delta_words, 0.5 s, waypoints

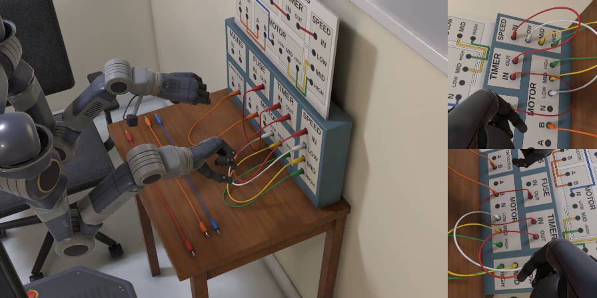R -19 948 928, 69 73 -4, 32 -25 91, 11, tips 15 28 125, 16 65 126, 6 44 74, -10 40 66, -22 39 60. L -95 945 1186, 44 72 53, -89 26 37, 11, tips 15 -28 124, 15 -66 126, 6 -43 74, -10 -40 66, -21 -39 59. Base. Camera 1120, -2 69 73, 100 3 0

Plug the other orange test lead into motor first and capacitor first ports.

R left 53 down 70 near 20 tipnear 9 cw 32 tipleft 5t500500500i500500500m500500500r500500500l500500500 L left 117 down 72 away 79 tipaway 2 ccw 31 tipleft 11 open 1t500500500i500500500m500500499r500500500l499500499 B500500500
